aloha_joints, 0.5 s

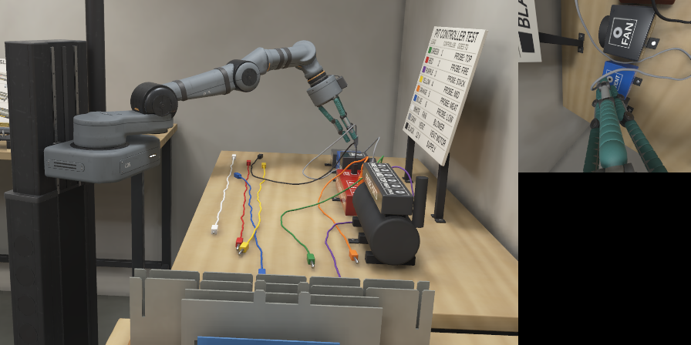R joints -54 1 69 15 -47 84 50, 616 570 983, 54 11 -83, -24 -93 -28, 17. Torso joints 725. Base. Camera 1033 -1457 1347, -33 92 -23, 94 34 3
[-0.940, 0.009, 1.209, 0.261, -0.820, 1.467, 0.880, 0.13, 0.725, 0.000, 0.000, 0.000]

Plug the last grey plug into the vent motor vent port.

[-0.890, -0.060, 1.183, 0.342, -0.813, 1.413, 0.933, 0.00, 0.725, 0.000, 0.000, 0.000]
